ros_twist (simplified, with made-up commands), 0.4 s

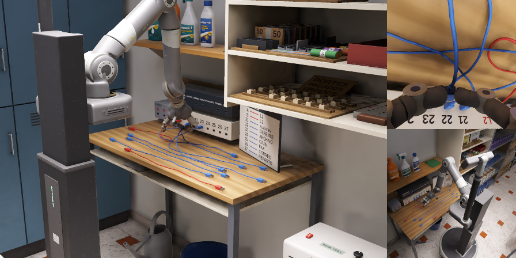R 585 124 879, 48 33 -82, -43 89 10, 7, tips 0 -17 158, 30 97 176, 0 13 160, -30 96 175. Camera -931 -1673 1544, 63 72 -27, 75 -66 0

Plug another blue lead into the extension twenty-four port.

twist: {linear: {x: 0.092, y: -0.049, z: -0.004}, angular: {x: 0.01, y: -0.01, z: -0.67}}
gripper: {position: 0.000}
thumb: {thumb_x: 0.000, thumb_y: 0.000, thumb_z: 0.000}
index: {index_x: 0.000, index_y: 0.000, index_z: 0.000}
middle: {middle_x: 0.000, middle_y: 0.000, middle_z: 0.000}
ring: {ring_x: 0.000, ring_y: 0.000, ring_z: 0.000}
